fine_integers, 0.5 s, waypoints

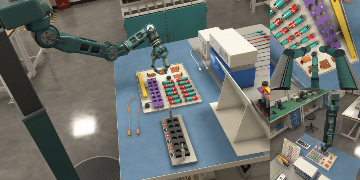R 614 -104 105, -4 -8 -100, -4 100 -8, 29, tips 0 -23 152, 20 11 153, -20 11 153. Base. Camera -116 -1151 880, 37 74 -57, 82 -55 -18
61363,-10363,10493,542,-30941,1220,2911,0,-2316,15220,1967,1135,15255,-1966,1135,15254,0,0,0

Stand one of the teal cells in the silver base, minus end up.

61387,-10368,6246,542,-30944,1220,2957,0,-2320,15217,2005,1142,15267,-2003,1141,15266,5,0,5
